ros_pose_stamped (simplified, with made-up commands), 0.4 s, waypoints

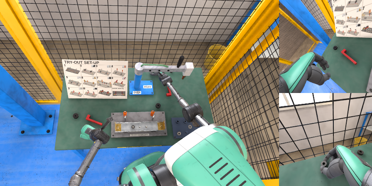R 727 -264 13, 53 41 -74, 62 -79 0, 7, tips 16 30 124, 15 62 125, 6 44 68, -10 40 61, -21 40 55. L 407 329 171, 0 0 -100, -81 -58 0, 14, tips 15 -33 124, 23 -61 125, 7 -61 125, -10 -41 66, -21 -39 59. Base. Camera 54 286 1336, 37 -26 -89, -43 -90 8
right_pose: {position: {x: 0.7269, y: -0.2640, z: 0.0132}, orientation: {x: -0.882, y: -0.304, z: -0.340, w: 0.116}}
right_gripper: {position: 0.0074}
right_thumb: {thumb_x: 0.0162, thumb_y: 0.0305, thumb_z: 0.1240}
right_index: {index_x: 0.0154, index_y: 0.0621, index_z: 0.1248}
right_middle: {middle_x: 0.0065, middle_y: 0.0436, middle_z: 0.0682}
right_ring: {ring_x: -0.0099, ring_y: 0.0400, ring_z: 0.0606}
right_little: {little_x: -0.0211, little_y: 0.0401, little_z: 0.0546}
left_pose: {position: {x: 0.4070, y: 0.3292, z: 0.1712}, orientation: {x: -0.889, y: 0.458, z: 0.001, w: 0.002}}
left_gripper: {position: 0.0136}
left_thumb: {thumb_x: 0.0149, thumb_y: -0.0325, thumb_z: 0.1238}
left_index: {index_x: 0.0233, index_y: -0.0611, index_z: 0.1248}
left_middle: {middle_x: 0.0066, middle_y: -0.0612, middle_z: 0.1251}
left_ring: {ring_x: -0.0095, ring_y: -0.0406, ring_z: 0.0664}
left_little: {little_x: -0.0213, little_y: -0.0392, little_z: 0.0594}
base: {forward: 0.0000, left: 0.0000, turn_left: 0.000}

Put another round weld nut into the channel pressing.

right_pose: {position: {x: 0.7253, y: -0.2641, z: 0.0208}, orientation: {x: -0.880, y: -0.309, z: -0.342, w: 0.115}}
right_gripper: {position: 0.0000}
right_thumb: {thumb_x: 0.0161, thumb_y: 0.0410, thumb_z: 0.1211}
right_index: {index_x: 0.0172, index_y: 0.0529, index_z: 0.1224}
right_middle: {middle_x: 0.0065, middle_y: 0.0436, middle_z: 0.0640}
right_ring: {ring_x: -0.0099, ring_y: 0.0405, ring_z: 0.0580}
right_little: {little_x: -0.0212, little_y: 0.0410, little_z: 0.0522}
left_pose: {position: {x: 0.4074, y: 0.3290, z: 0.1712}, orientation: {x: -0.889, y: 0.458, z: 0.001, w: 0.002}}
left_gripper: {position: 0.0134}
left_thumb: {thumb_x: 0.0150, thumb_y: -0.0324, thumb_z: 0.1238}
left_middle: {middle_x: 0.0066, middle_y: -0.0612, middle_z: 0.1250}
left_ring: {ring_x: -0.0096, ring_y: -0.0405, ring_z: 0.0659}
left_little: {little_x: -0.0208, little_y: -0.0395, little_z: 0.0586}
base: {forward: 0.0000, left: 0.0001, turn_left: 0.000}
